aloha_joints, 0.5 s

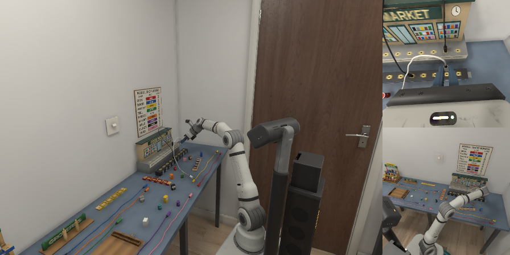R joints 28 22 73 37 54 -59, 706 -225 119, 69 18 -70, 28 -96 2, 10. Torso joints 148. Base. Camera -205 836 622, 59 -76 -27, -79 -61 -1
[0.493, 0.389, 1.279, 0.641, 0.943, -1.025, 0.09, 0.148, 0.000, 0.000, 0.000]

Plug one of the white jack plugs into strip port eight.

[0.496, 0.399, 1.376, 0.722, 0.860, -1.098, 0.00, 0.148, 0.000, 0.000, 0.000]
